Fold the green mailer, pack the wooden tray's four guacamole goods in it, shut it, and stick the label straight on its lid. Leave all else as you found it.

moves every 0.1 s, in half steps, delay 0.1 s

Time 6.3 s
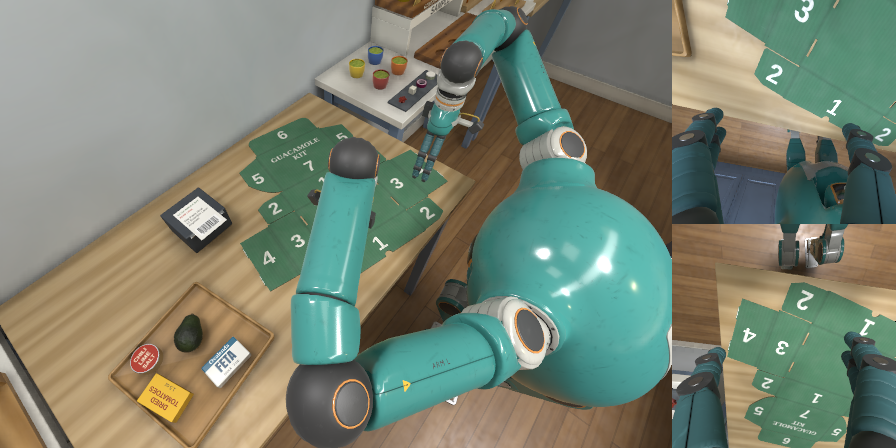C556 R557647400500600500450500413126t500425646i512574647m488574647e600604459 L505648334501600499549500587126t500575645i512426647m488426647e498603262

hold
R500496500 L500496500
R500484500e486506503 L500484500e488508505
R500470498e480504504 L502468500e483506510
R500460498500500502500e480494502 L500458500e485496509
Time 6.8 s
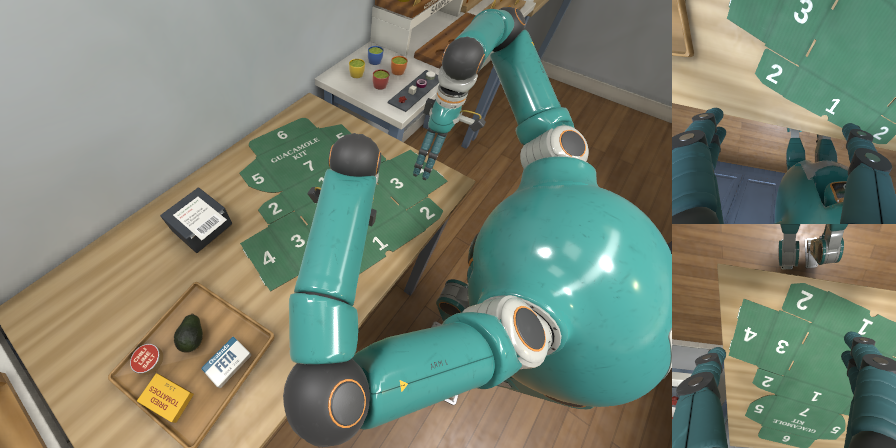C556 R557644400500600500450500413126t500425646i512574647m488574647e598605459 L505644334501600499549500587126t500575645i512426647m488426647e496604263

R502448500e484484500 L500450500500500502500e489486511
R502448500e490476497 L502448500e493480509
R500460500e494474497 L502458500e497478506
R500462500e496472496 L500462500500500500500e498476504
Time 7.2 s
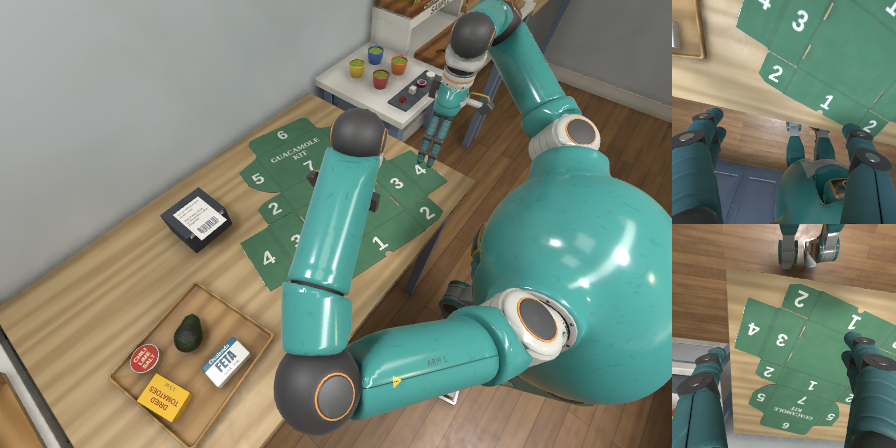C556 R557633400499600500450500413126t500425646i512574647m488574647e595600459 L506633334500600500549500587126t500575645i512426647m488426647e494600265

R500460500e498470496 L500460500e500472502
R500462498e500470496 L500462500e500472502
R500462500500500502500e500468496 L500462500e500472502
R500458500e502466496 L500458500e502468502
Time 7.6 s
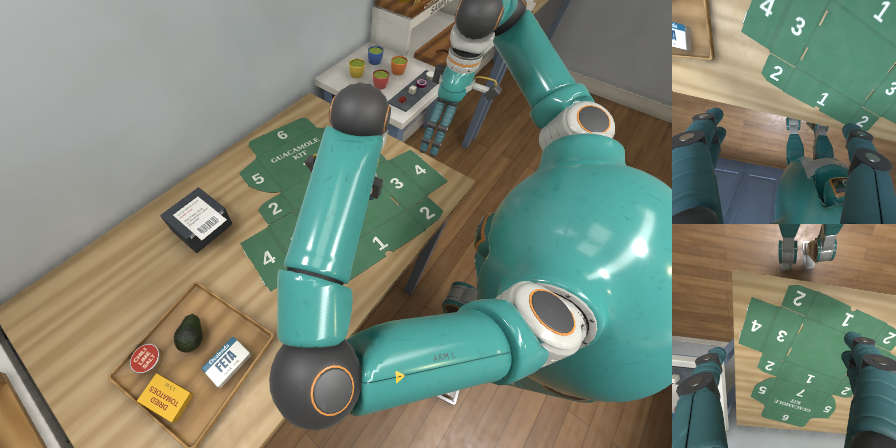C556 R557624400499600500450500413126t500425646i512574647m488574647e595593458 L506625334500600500549500587126t500575645i512426647m488426647e494593266

R502454500e503462494 L502454500e504464502
R500456500e505462491 L502458500e506466501
R500466500e505470493 L500466500e504474502
R500474500e505474491 L498472500e506478501
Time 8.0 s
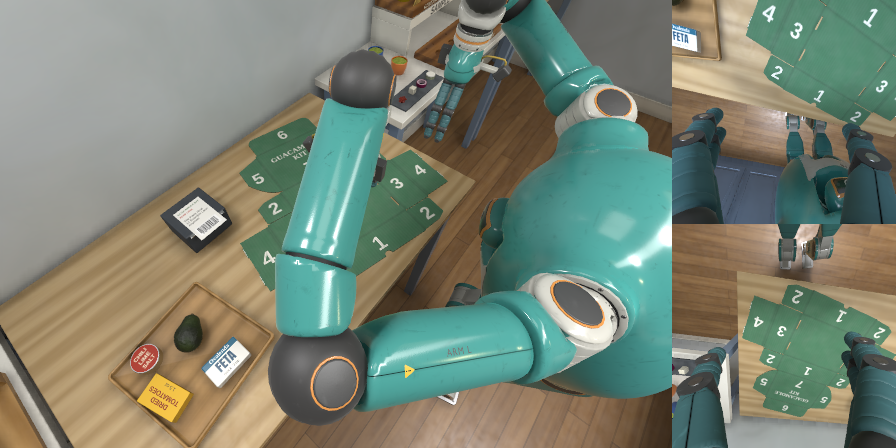C556 R558615400499600500451500413126t500425646i512574647m488574647e596586457 L506616334500600500549501587126t500575645i512426647m488426647e496586267

R496478500500500498500e509476493 L496480502e508480499
R496496502e500498496 L496498502500500498500e502500504
R498506502500500498500e496510500 Le496512504
L498506500
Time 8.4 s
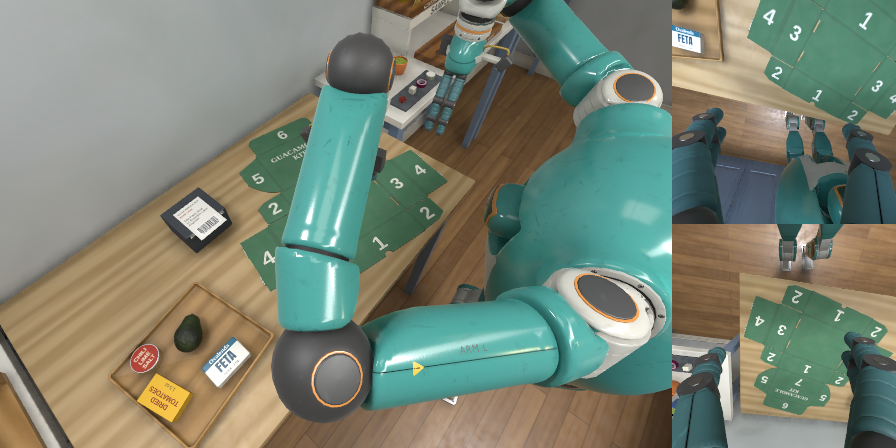C556 R557613400500600500451500413126t500425646i512574647m488574647e597583456 L505614334501600499549500587126t500575645i512426647m488426647e497584267

L500492500
hold
hold
R498498500
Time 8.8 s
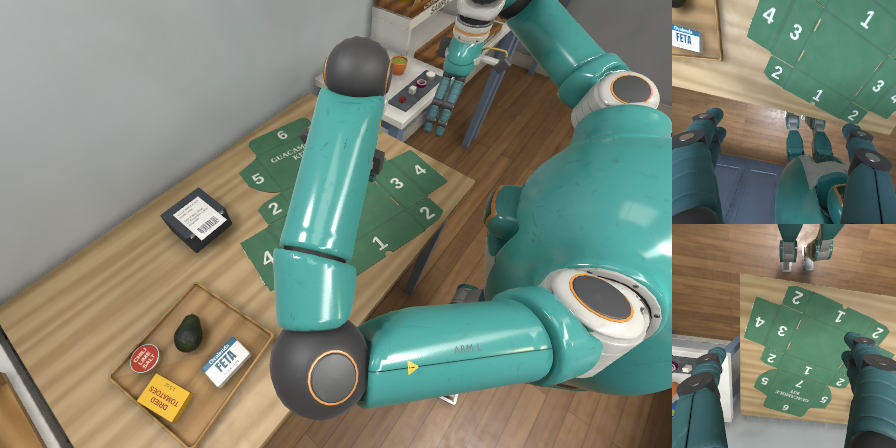C556 R557613400500600500450500413126t500425646i512574647m488574647e596584456 L505614334501600500549500587126t500575645i512426647m488426647e496586267

R494502501498502502500
R490506499496502504500
R486512499495502507500
R480518500491504507500
